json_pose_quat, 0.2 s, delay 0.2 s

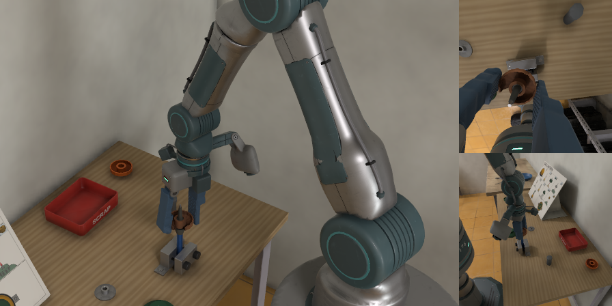R 452 -10 121, 0 0 -100, -21 -98 0, 55. Base. Camera -382 804 1168, 54 -59 -60, -71 -70 5
{"arm": {"position": [0.452, -0.010, 0.121], "rotation": [0.001, -0.994, 0.106, 0.002], "gripper": 0.055}, "base": [0.000, 0.000, 0.000]}

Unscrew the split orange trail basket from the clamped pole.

{"arm": {"position": [0.445, -0.012, 0.121], "rotation": [0.002, -0.977, 0.212, 0.002], "gripper": 0.070}}
